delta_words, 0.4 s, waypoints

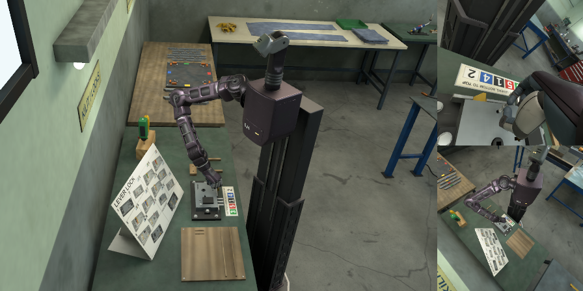R 64 1216 1366, 0 100 0, 90 0 -43, 0, tips 15 28 91, 15 46 92, 6 37 57, -9 35 51, -18 34 46. Base. Camera 1270, 4 58 81, 100 -7 0

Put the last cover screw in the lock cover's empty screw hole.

R left 1 tipaway 1 tipright 3 open 1t500503499i500497499m500500500r500500500l500500500 B500500500
